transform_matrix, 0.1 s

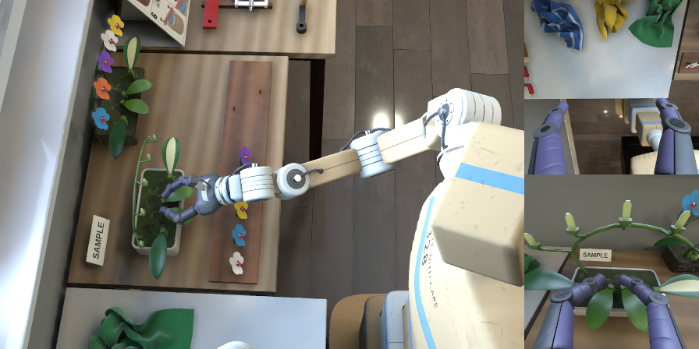R 628 -246 116, 88 -3 -47, -3 -100 0, 19, tips 0 -17 146, 0 18 147. L 453 280 389, 0 0 -100, 0 -100 0, 126, tips 0 75 146, 0 -74 147. Base. Camera 322 420 1664, 6 -43 -90, -100 -3 -5
right matrix: 0.471 -0.031 0.882 0.628 -0.014 -1.000 -0.028 -0.246 0.882 0.001 -0.471 0.116; gripper: 0.019; thumb: 0.000 -0.017 0.146; index: 0.000 0.018 0.147
left matrix: 1.000 -0.001 0.005 0.453 -0.001 -1.000 0.000 0.280 0.005 0.000 -1.000 0.389; gripper: 0.126; thumb: 0.000 0.075 0.146; index: 0.000 -0.074 0.147
base: 0.000 0.000 0.000

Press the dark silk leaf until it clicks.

right matrix: 0.471 -0.033 0.881 0.630 -0.015 -0.999 -0.029 -0.214 0.882 0.000 -0.472 0.110; gripper: 0.018
left matrix: 1.000 -0.001 0.004 0.453 -0.001 -1.000 0.000 0.281 0.004 0.000 -1.000 0.389
